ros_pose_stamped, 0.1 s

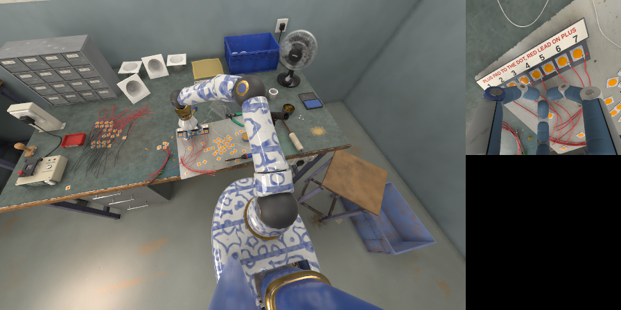R 554 241 786, 0 1 -100, -87 -49 -1, 13, tips 0 -15 133, 12 7 133, -13 7 132. Base. Camera 4 137 1480, 48 -11 -87, -22 -98 0
pose: {position: {x: 0.5537, y: 0.2414, z: 0.7860}, orientation: {x: -0.862, y: 0.507, z: 0.000, w: 0.003}}
gripper: {position: 0.0131}
thumb: {thumb_x: 0.0000, thumb_y: -0.0151, thumb_z: 0.1326}
index: {index_x: 0.0125, index_y: 0.0068, index_z: 0.1326}
middle: {middle_x: -0.0126, middle_y: 0.0069, middle_z: 0.1325}
base: {forward: 0.0000, left: 0.0000, turn_left: 0.000}

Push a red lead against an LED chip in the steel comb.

pose: {position: {x: 0.5530, y: 0.2395, z: 0.7816}, orientation: {x: -0.851, y: 0.520, z: 0.034, w: 0.065}}
gripper: {position: 0.0139}
thumb: {thumb_x: 0.0000, thumb_y: -0.0152, thumb_z: 0.1327}
index: {index_x: 0.0131, index_y: 0.0070, index_z: 0.1329}
middle: {middle_x: -0.0132, middle_y: 0.0073, middle_z: 0.1328}
base: {forward: 0.0001, left: 0.0001, turn_left: 0.000}
